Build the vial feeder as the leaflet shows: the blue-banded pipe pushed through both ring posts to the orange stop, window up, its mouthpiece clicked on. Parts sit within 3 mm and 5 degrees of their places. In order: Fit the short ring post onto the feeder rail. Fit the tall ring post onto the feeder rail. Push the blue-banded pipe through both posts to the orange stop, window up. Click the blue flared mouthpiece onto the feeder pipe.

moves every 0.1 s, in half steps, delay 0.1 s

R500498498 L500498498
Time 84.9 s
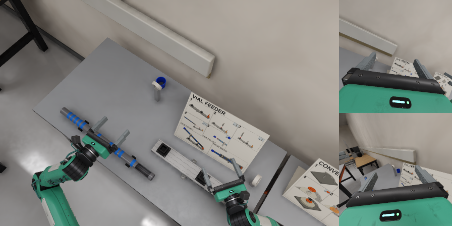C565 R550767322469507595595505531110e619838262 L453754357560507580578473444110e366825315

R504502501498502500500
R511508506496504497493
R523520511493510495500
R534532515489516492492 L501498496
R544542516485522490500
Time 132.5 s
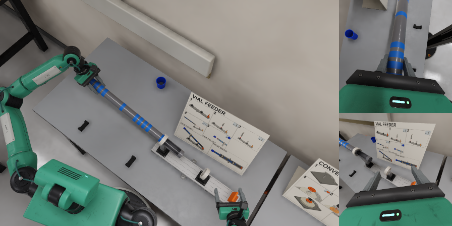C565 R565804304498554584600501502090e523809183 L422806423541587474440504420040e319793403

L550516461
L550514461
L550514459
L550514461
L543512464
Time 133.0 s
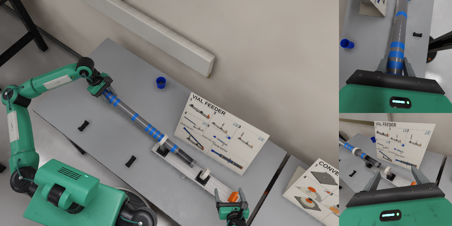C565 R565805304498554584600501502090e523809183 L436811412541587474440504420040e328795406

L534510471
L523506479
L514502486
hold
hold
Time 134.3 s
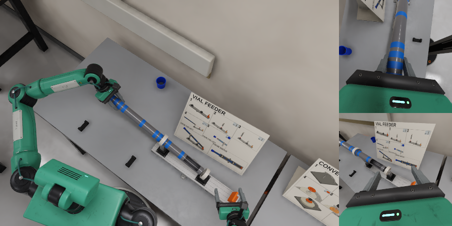C565 R565805304498554584600501502090e523809183 L444814406541587473440504420040e334796408

hold
L498498498498500500500
L501498496496500499500
L503498494
L505498493498500500500
L510498489
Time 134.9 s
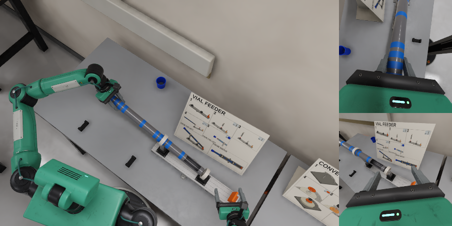C565 R565805304498554584600501502090e523809183 L444814406541587473440503420040e335796408

L514500486
L521504483496500497500e520494503
Re504502501 L527506478e523494507
L534508473e535500507
L539510467e537504507
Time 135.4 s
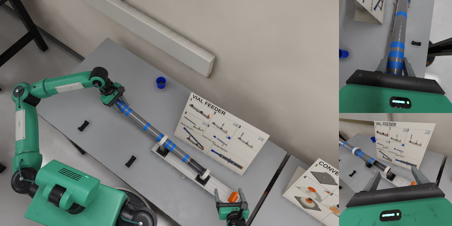C565 R565805304498554584600501502090e523810183 L450816402540587472441501419040e339794409

L543516464e539512508
Re502500500 L548512462
L548512462498502498500e550502505
L548514462e546502504
Re502496500 L546510462e548498505
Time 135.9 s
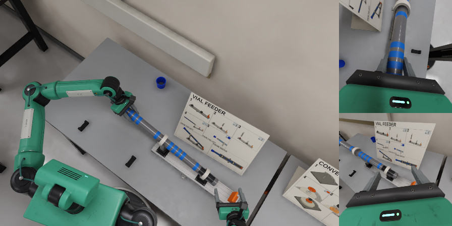C565 R565805304498554584600501502090e523809183 L463820392540587472441501420040e351795411

L544514462e550504501
L543514464e546510500
L543508468e551502499
L534510471e543506498
L526508475e531506498
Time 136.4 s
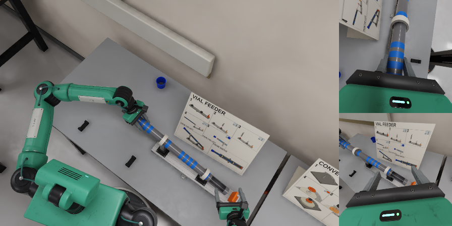C565 R565805304498554584600501502090e523809183 L476824383540587472441501420040e364795411

L517502482e527504498
L512500488e518502499
L505502493e510508499
L501498496e508504499
Le502504500
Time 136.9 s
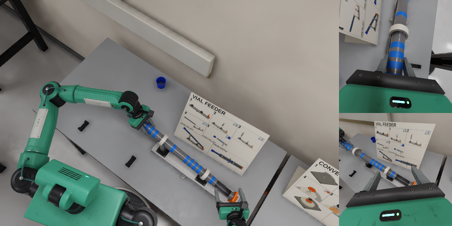C565 R565805304498554584600501502090e523809183 L481826379540587472440501420040e370795410

Re502502500 L501498496
hold
hold
hold
hold
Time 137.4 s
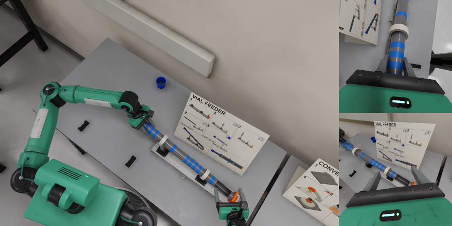C565 R565805304498554584600501502090e523809183 L481826379540587472440501420040e370796410

L498496498
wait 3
L496496499
hold
hold
L498498498
L498498498498500498529
L498498498500500500500
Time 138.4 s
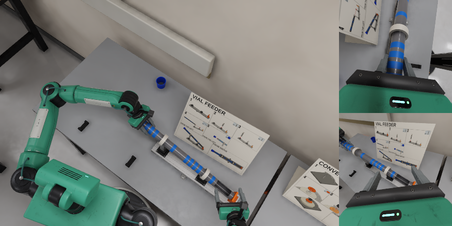C565 R565805304498554584600501502090e523809183 L481826379540587472440501420040e370796410

hold
hold
hold
hold
L494492499
L492484499
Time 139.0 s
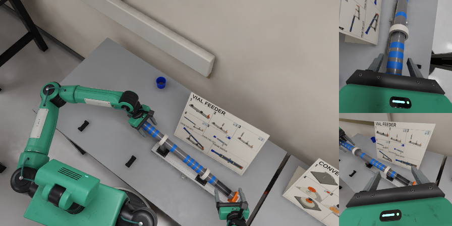C565 R565805304498554584600501502090e523809183 L481826379540587472440501420069e370796410

L490472503
L485460508
L480450515500498498500
L481446522500496498500
L491454533498492498500
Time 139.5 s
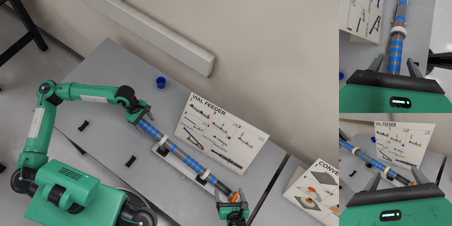C565 R565805304498554584600501502090e523809183 L478816382541587472441502419069e367792411

L506466545497484495503
L522484562495476493500
L530496573495472491500
L534508577495468489500
L533512579496466487504
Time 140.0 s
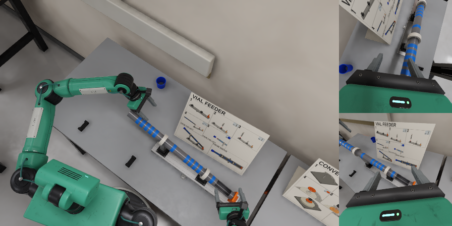C565 R565805304498554584600501502090e523809183 L483811398551583478459501409072e366790410

L531518581496466485500
L529520581498464486500
L523526578500464488500
L520530574500466488504
L514532571500466486500
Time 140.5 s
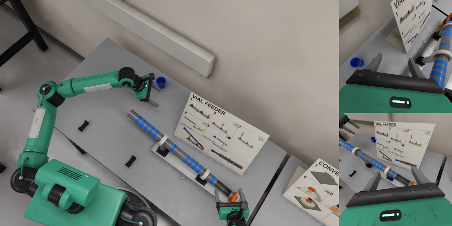C565 R565805304498554584600501502090e523809183 L492817420564576494490501400080e367795411

L511534568500466486500
L505536565502464486500
L499536563504464486504e492512501
L496536558504466486500
L492538553504466488500
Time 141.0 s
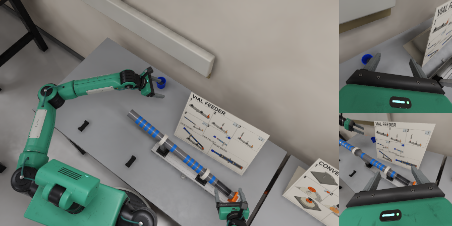C565 R565805304498554584600501502090e523809183 L494827439572568518523501403084e365801411

L487542549504466488500
L484544544506466487500
L480548540506466487500
L479552537506466489500
L477558535507466491500
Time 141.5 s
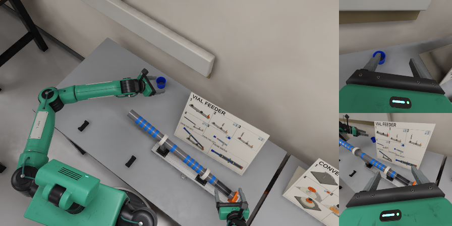C565 R565805304498554584600501502090e523809183 L491840452569558543553500415084e362809411

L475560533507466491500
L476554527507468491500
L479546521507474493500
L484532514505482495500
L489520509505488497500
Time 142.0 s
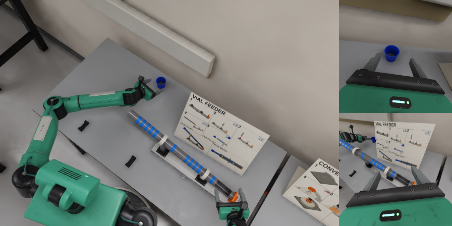C565 R565805304498554584600501502090e523809183 L485855460558551564574500433084e362825408

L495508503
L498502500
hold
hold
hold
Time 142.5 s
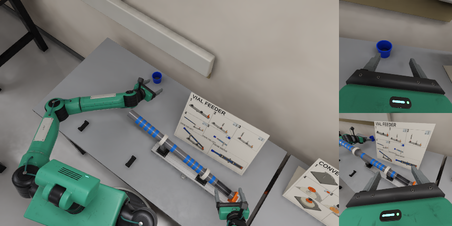C565 R565805304498554584600501502090e523809183 L485857461556549567577500436084e363829406

hold
L493496505500498500500
L488496514
L483496518498498500500
L481496520498496500500e495486503
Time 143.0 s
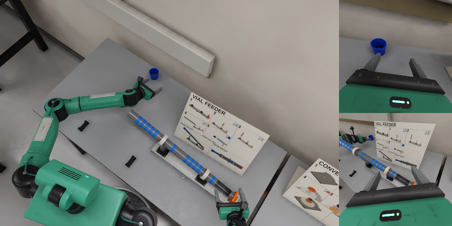C565 R565805304498554584600501502090e523809183 L483857463555549567577500437084e362828407

L483496520500496502500e498488502
L486498516e496498499
L491500507
hold
hold
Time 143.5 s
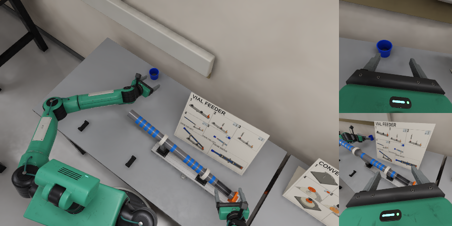C565 R565805304498554584600501502090e523809183 L480857467553550568579500438084e361827407

hold
L491498509500498500500
L483498520500496500500
L478498529500494498500
L475498533500494498500
L476498529500496500500
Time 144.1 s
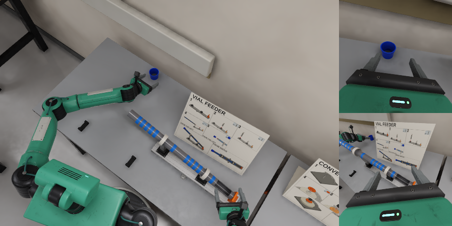C565 R565805304498554584600501502090e523809183 L478857471552550570580500440084e360827407

L481496522502496500500e497490504
L488498510e500492502
L496498501e502498500
Le504500501
hold
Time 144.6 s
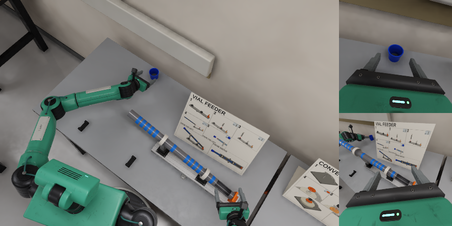C565 R565805304498554584600501502090e523809183 L474857476550549571582500443084e359825407

hold
L501506504
L505518509
L512534518498500500500
L519544525498502500495
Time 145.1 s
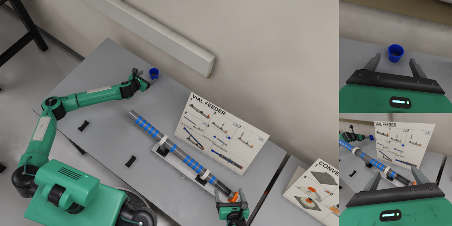C565 R565805304498554584600501502090e523809183 L475859477550549571582500443084e360826407

L520542531
L520534531500500500495
L518526529
L515518524
L510510518
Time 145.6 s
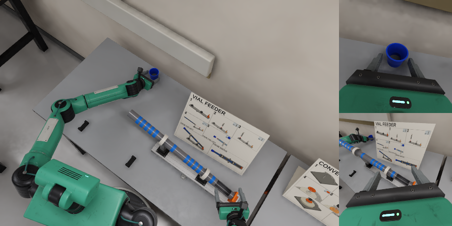C565 R565805304498554584600501502090e523809183 L481870485550550570582500442074e371830405

L507506509
L501502504
L498498500500500500497
hold
L498498498502500500460
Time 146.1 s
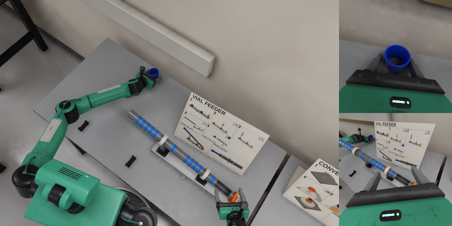C565 R565805304498554584600501502090e523809183 L483872488550551570582500442071e375830404

L498498498502500500460
L498498498500500500460
L498498500498500500490
L498498500500500500490
L498498500500500500490
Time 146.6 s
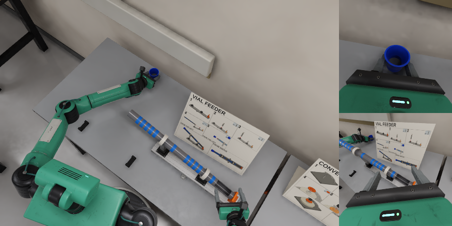C565 R565805304498554584600501502090e523809183 L483872488550551570582500442052e376830404

hold
hold
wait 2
L498490498
L497480495
L493466489498498498500
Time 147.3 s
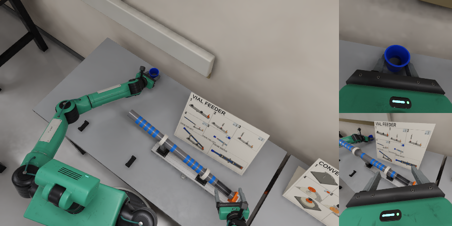C565 R565805304498554584600501502090e523809183 L483871488550551570582500442052e376830405

L489458480493496493500e477480509
L481450465485494490500
L475448450482490487500
L470450437476488483500
L466454428473488480500
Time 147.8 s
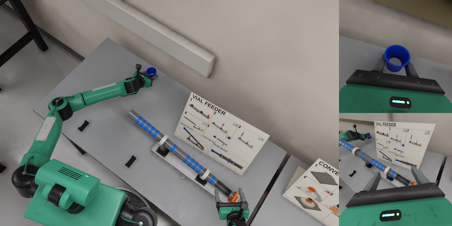C565 R565805304497554584600501502090e523809183 L480860481550554568584489447052e367826407

L464454424473486480500
L466454425471486480500e454498500
L466454425471486480500
L466454425471486480500
L466454425471486478500
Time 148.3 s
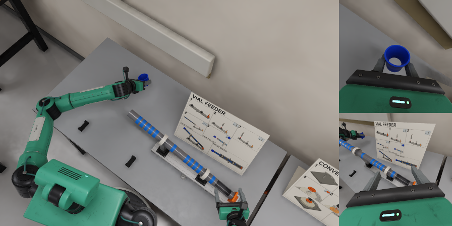C565 R565805304498554584600501502090e523809183 L470848461552561560585461465052e352826407

L466454425471486478500
L466454425471486480500e466500495
L466452425473486480500e468496496
L466452425473486480500
L466454425471486480500
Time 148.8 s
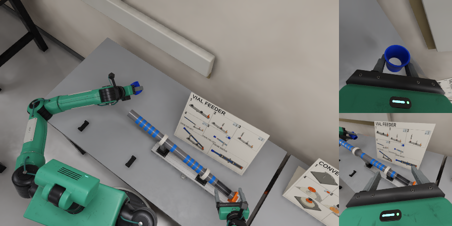C565 R565805304497554584600501502090e523809183 L461835440557564550578438490052e342827405

L466452425471486480500
L468452427471486480500
L468452427471486480500
L468454425473486480500e482500496
L476460430474488482500e488498498
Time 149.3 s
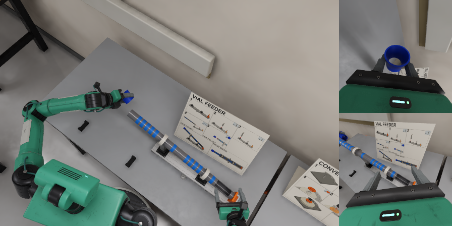C565 R565805304498554584600501502090e523809183 L452822420564565541564426519052e336829403

L487468438478490485500
L501480450485494490500
L509490463491496493500
L509498477
L508500487
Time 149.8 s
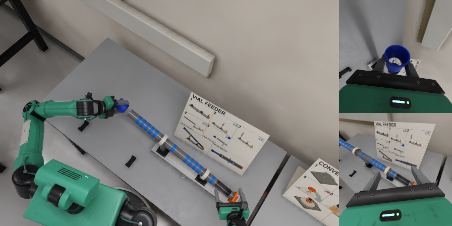C565 R565805304498554584600501502090e523809183 L450815405568564535553423536052e337830403

hold
hold
hold
L498498498
L501498496
L503498494
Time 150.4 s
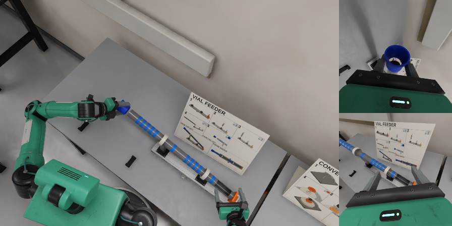C565 R565805304498554584600501502090e523809183 L452815404569564535552423537052e339830404

L505498493
L507500491
L507500491498500498500
L505500493
L505500493
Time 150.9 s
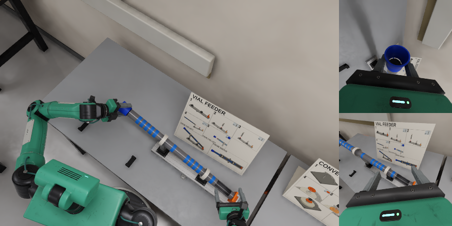C565 R565805304498554584600501502090e523809183 L454816402569564535552423537052e341830404

L507502493
L507502493
L505500491
L505500491
L510502489
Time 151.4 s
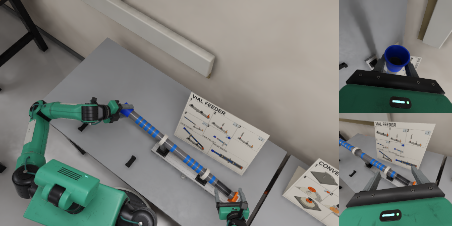C565 R565805304498554584600501502090e523809183 L456816401569563535552423538052e344831404

L512504490
L510502489
L510502489
L512504488500502500500
L514504486
